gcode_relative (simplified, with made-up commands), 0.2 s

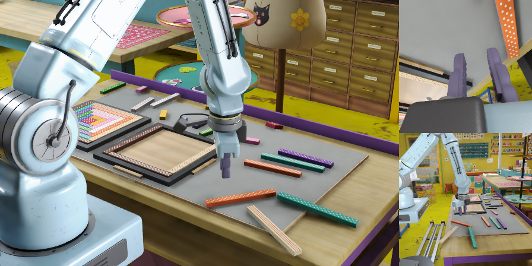R 467 -77 780, 1 0 -100, -76 -65 -1, 25. Base. Camera -446 -706 1352, 73 55 -41, 60 -80 -1

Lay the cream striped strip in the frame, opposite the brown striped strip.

G91 G1 X-17.9 Y-41.4 Z0.2 A0.0 B0.6 C-16.0 S25.2
